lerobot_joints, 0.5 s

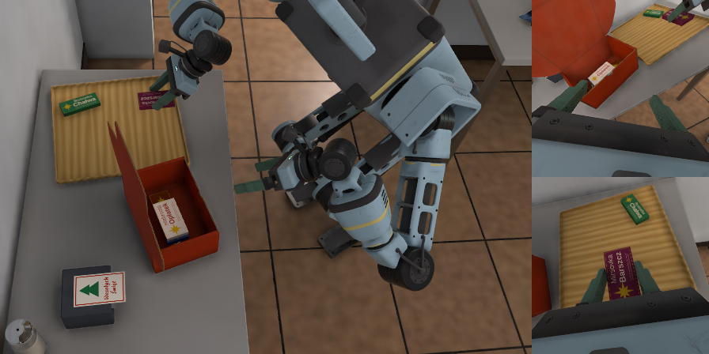R joints 130 45 -92 129 -134 97 100, 567 -209 84, 63 -21 -74, -31 -95 1, 49. L joints 75 43 -21 144 -127 83 -6, 503 152 150, 64 -52 -57, -77 -48 -42, 110. Torso joints 157. Base. Camera 958 743 1221, -37 -44 -82, -85 51 11
{"right_j1.pos": 129.8, "right_j2.pos": 45.0, "right_j3.pos": -91.5, "right_j4.pos": 128.6, "right_j5.pos": -134.1, "right_j6.pos": 97.1, "right_j7.pos": 99.7, "right_grip.pos": 45, "left_j1.pos": 75.1, "left_j2.pos": 43.0, "left_j3.pos": -21.2, "left_j4.pos": 144.2, "left_j5.pos": -126.7, "left_j6.pos": 83.3, "left_j7.pos": -5.9, "left_grip.pos": 100, "t1.pos": 157.4, "forward.pos": 0.0, "left.pos": 0.0, "turn_left.pos": 0.0}

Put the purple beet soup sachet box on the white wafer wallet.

{"right_j1.pos": 131.5, "right_j2.pos": 43.8, "right_j3.pos": -89.6, "right_j4.pos": 124.4, "right_j5.pos": -131.2, "right_j6.pos": 81.6, "right_j7.pos": 80.0, "right_grip.pos": 42, "left_j1.pos": 74.8, "left_j2.pos": 43.0, "left_j3.pos": -21.2, "left_j4.pos": 144.2, "left_j5.pos": -126.9, "left_j6.pos": 83.0, "left_j7.pos": -6.0, "left_grip.pos": 100, "t1.pos": 158.9, "forward.pos": 0.0, "left.pos": 0.1, "turn_left.pos": 0.0}
